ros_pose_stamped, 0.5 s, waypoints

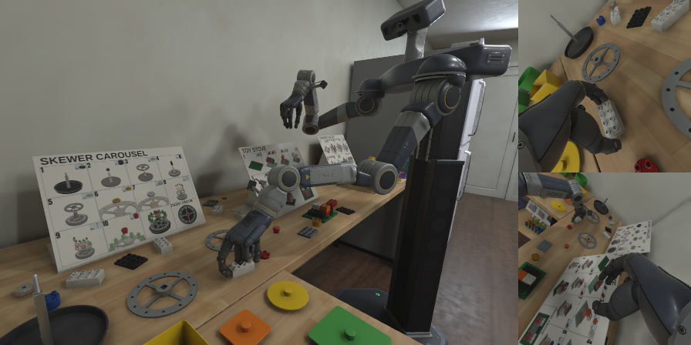R 456 -95 352, 0 -1 -100, 68 74 -1, 38, tips 15 20 125, 24 73 126, 6 73 126, -10 40 66, -22 39 59. L 652 415 22, 0 0 -100, -83 -56 0, 74, tips 15 -2 124, 24 -91 126, 6 -91 125, -10 -40 66, -21 -40 59. Base. Camera 634 961 373, -4 -98 -21, -100 3 2
right_pose: {position: {x: 0.4556, y: -0.0952, z: 0.3520}, orientation: {x: 0.363, y: 0.932, z: -0.004, w: 0.000}}
right_gripper: {position: 0.0380}
right_thumb: {thumb_x: 0.0147, thumb_y: 0.0202, thumb_z: 0.1245}
right_index: {index_x: 0.0238, index_y: 0.0734, index_z: 0.1256}
right_middle: {middle_x: 0.0062, middle_y: 0.0730, middle_z: 0.1255}
right_ring: {ring_x: -0.0102, ring_y: 0.0400, ring_z: 0.0658}
right_little: {little_x: -0.0216, little_y: 0.0387, little_z: 0.0592}
left_pose: {position: {x: 0.6519, y: 0.4154, z: 0.0220}, orientation: {x: 0.883, y: -0.470, z: -0.001, w: 0.001}}
left_gripper: {position: 0.0739}
left_thumb: {thumb_x: 0.0149, thumb_y: -0.0021, thumb_z: 0.1241}
left_index: {index_x: 0.0240, index_y: -0.0911, index_z: 0.1256}
left_middle: {middle_x: 0.0065, middle_y: -0.0910, middle_z: 0.1251}
left_ring: {ring_x: -0.0102, ring_y: -0.0403, ring_z: 0.0658}
left_little: {little_x: -0.0212, little_y: -0.0396, little_z: 0.0591}
base: {forward: 0.0000, left: 0.0000, turn_left: 0.000}

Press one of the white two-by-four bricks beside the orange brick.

right_pose: {position: {x: 0.4555, y: -0.0953, z: 0.3520}, orientation: {x: 0.363, y: 0.932, z: -0.004, w: 0.000}}
right_gripper: {position: 0.0381}
right_thumb: {thumb_x: 0.0147, thumb_y: 0.0203, thumb_z: 0.1245}
right_index: {index_x: 0.0238, index_y: 0.0733, index_z: 0.1256}
right_middle: {middle_x: 0.0061, middle_y: 0.0730, middle_z: 0.1255}
right_ring: {ring_x: -0.0103, ring_y: 0.0408, ring_z: 0.0649}
right_little: {little_x: -0.0209, little_y: 0.0388, little_z: 0.0584}
left_pose: {position: {x: 0.6518, y: 0.4154, z: 0.0213}, orientation: {x: 0.883, y: -0.470, z: -0.001, w: 0.000}}
left_gripper: {position: 0.0622}
left_thumb: {thumb_x: 0.0149, thumb_y: -0.0091, thumb_z: 0.1241}
left_index: {index_x: 0.0240, index_y: -0.0871, index_z: 0.1256}
left_middle: {middle_x: 0.0065, middle_y: -0.0860, middle_z: 0.1251}
left_ring: {ring_x: -0.0102, ring_y: -0.0402, ring_z: 0.0658}
left_little: {little_x: -0.0208, little_y: -0.0396, little_z: 0.0592}
base: {forward: 0.0001, left: -0.0001, turn_left: 0.000}
